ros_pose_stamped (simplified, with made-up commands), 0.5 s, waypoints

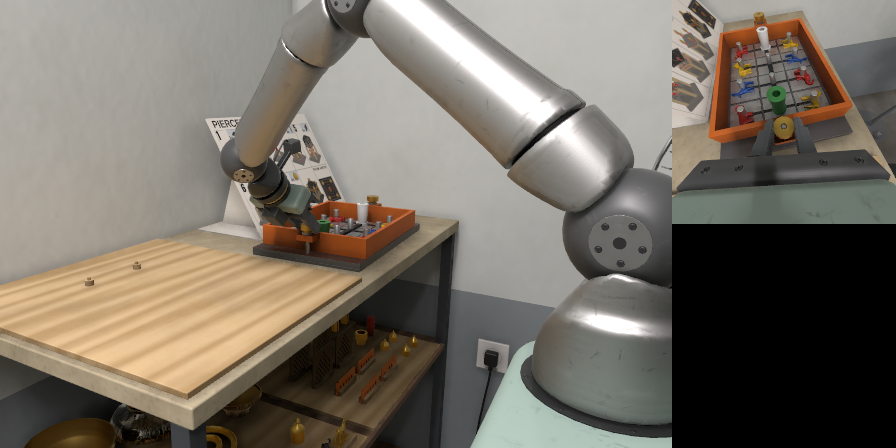R 586 -321 74, -9 -76 -65, -99 11 0, 27. Base. Camera 52 559 328, 46 -86 -24, -88 -47 1
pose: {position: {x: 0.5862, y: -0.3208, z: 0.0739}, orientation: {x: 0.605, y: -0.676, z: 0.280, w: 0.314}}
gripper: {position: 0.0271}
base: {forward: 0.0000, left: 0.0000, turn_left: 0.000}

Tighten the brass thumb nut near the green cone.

pose: {position: {x: 0.5880, y: -0.3213, z: 0.0739}, orientation: {x: 0.403, y: -0.812, z: 0.189, w: 0.378}}
gripper: {position: 0.0001}
base: {forward: -0.0001, left: -0.0001, turn_left: 0.000}
